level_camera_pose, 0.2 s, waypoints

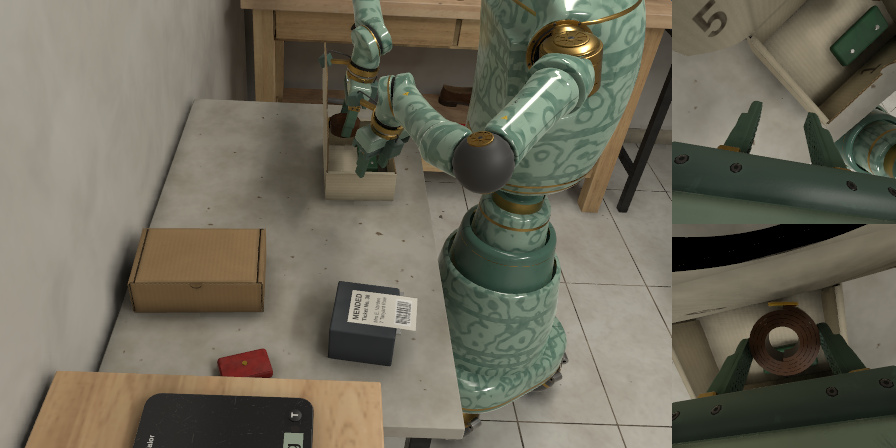R 59 804 1369, -21 98 0, -4 -1 100, 72. L 111 794 1178, -15 95 28, 80 -5 59, 49. Base. Camera 911, 3 63 78, 100 -5 0
R515701592479598500496499600072 L528698545485595528580495559049 B500500500

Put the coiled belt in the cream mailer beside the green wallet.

R514710592482598499496500600064 L527698530479595525567495574049
